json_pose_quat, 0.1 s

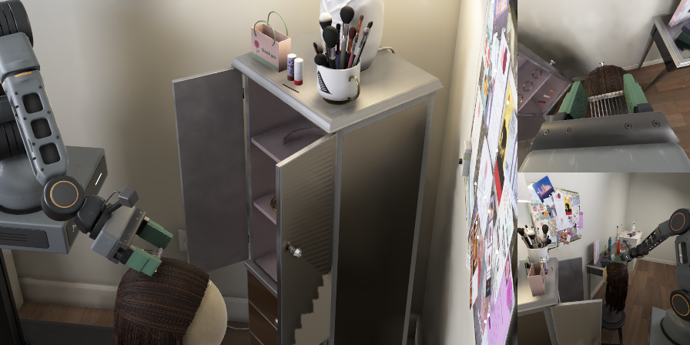R 453 -330 135, 86 -5 -51, -7 -100 -1, 59. Camera 822 -1440 1127, -13 80 -58, 99 15 -2
{"arm": {"position": [0.453, -0.330, 0.135], "rotation": [0.012, 0.869, -0.031, 0.493], "gripper": 0.059}}

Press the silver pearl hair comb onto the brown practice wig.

{"arm": {"position": [0.454, -0.330, 0.127], "rotation": [0.012, 0.869, -0.032, 0.493], "gripper": 0.049}}
